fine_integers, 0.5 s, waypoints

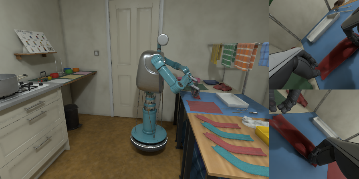R 480 -75 803, -1 0 -100, 100 0 -1, 0, tips 13 41 125, 23 46 124, 5 50 126. L 492 104 852, -1 0 -100, -100 6 1, 11, tips 15 -34 125, 21 -59 126, 4 -60 125. Base. Camera 122 -1649 1322, -18 94 -29, 98 18 0
47991,-7527,80278,-22156,-22202,34,0,1283,4081,12503,2347,4622,12420,463,5022,12572,49222,10381,85189,21549,-22777,-78,1080,1489,-3394,12478,2074,-5937,12577,439,-6011,12520,0,0,0

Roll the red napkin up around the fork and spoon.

48003,-7565,81126,-22159,-22205,40,27,1725,6249,11659,1954,3651,11933,474,4326,12215,51238,9907,85812,17817,-25788,11,0,1493,-4232,12385,2077,-5043,12495,411,-5262,12529,11,1,0
